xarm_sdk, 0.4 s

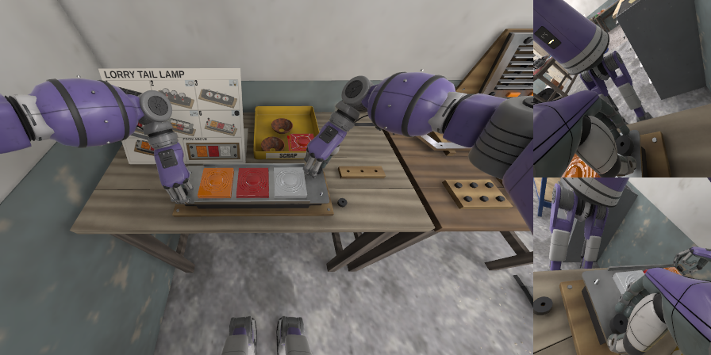R 469 -157 59, 1 1 -100, -63 78 0, 33, tips 15 23 124, 23 70 125, 6 71 125, -10 40 65. L 388 237 58, 0 0 -100, 92 38 0, 31, tips 15 -24 124, 24 -69 125, 6 -70 125, -10 -41 61. Base. Head 0 54. Camera 111 0 514, 58 0 -81, 0 -100 0
right.set_servo_cartesian([469.2, -157.1, 59.2, 179.8, 0.6, -141.0])
right.set_gripper_position(288)
right.move_thumb(15.1, 23.0, 124.3)
right.move_index(23.4, 70.5, 125.4)
right.move_middle(6.3, 70.6, 125.2)
right.move_ring(-9.8, 40.1, 65.1)
left.set_servo_cartesian([388.3, 237.3, 58.4, -179.9, -0.1, 112.5])
left.set_gripper_position(276)
left.move_thumb(14.5, -23.5, 124.3)
left.move_index(23.7, -69.4, 125.4)
left.move_middle(5.8, -70.0, 125.3)
left.move_ring(-10.0, -41.3, 61.5)
base.move(0.0, 0.0, 0.0)
head.move(-0.1, 54.3)

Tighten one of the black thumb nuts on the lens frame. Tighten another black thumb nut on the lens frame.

right.set_servo_cartesian([468.3, -157.7, 59.7, 180.3, 0.0, -86.2])
right.set_gripper_position(292)
right.move_thumb(15.2, 22.8, 124.3)
right.move_index(23.5, 70.7, 125.0)
right.move_middle(6.4, 70.8, 125.2)
right.move_ring(-9.9, 40.0, 65.8)
left.set_servo_cartesian([387.9, 237.2, 58.3, -179.9, -0.1, 166.0])
left.set_gripper_position(281)
left.move_thumb(13.8, -23.4, 124.3)
left.move_index(23.7, -70.2, 125.3)
left.move_middle(5.8, -70.7, 125.5)
left.move_ring(-10.0, -40.6, 65.3)
base.move(0.1, -0.1, 0.0)
head.move(0.0, 54.2)
